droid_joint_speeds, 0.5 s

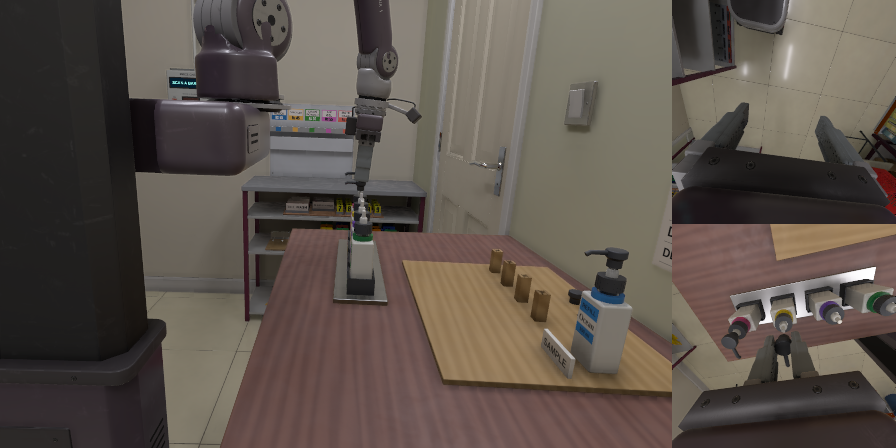R joints 40 35 1 127 14 20 -141, 316 -380 194, 3 8 -100, -100 4 -2, 22. L joints 9 26 7 107 0 40 -9, 442 246 273, 0 0 -100, 0 100 0, 94. Torso joints 843. Base. Camera -554 -312 310, 97 -2 -25, -1 -100 4

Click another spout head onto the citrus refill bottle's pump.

[-0.01, 0.05, 0.03, -0.02, 0.05, -0.05, -0.05, 1.00, 0.00, 0.00, 0.00, 0.00, 0.00, 0.00, 0.00, 0.00, 0.000, 0.000, 0.000, 0.000]
